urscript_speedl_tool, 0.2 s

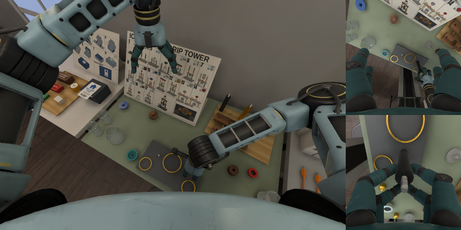R 80 581 109, 0 100 0, 40 0 91, 18, tips 18 -16 130, 19 18 131, -19 6 126, -19 -4 126. L -60 292 370, 0 100 0, 100 0 0, 112, tips 19 66 131, 19 -66 131, -19 -66 131, -19 66 131. Base. Head 0 58. Camera 1454, 0 85 53, 100 0 0

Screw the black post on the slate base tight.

speedl(in_tool([0.012, -0.042, -0.003, -0.01, 0.01, 2.23]), a=5) # right
rq_move(248) # right
set_thumb([0.000, -0.008, 0.009]) # right
set_index([0.000, 0.010, 0.010]) # right
set_middle([0.000, 0.008, 0.014]) # right
set_ring([0.000, -0.008, 0.013]) # right
speedl(in_tool([0.000, -0.002, 0.000, 0.00, 0.00, 0.00]), a=5) # left
rq_move(0) # left
set_thumb([0.000, 0.000, 0.000]) # left
set_index([0.000, 0.000, 0.000]) # left
set_middle([0.000, 0.000, 0.000]) # left
set_ring([0.000, 0.000, 0.000]) # left
set_base([0.000, 0.000, 0.00])
set_head([0.00, 0.00])
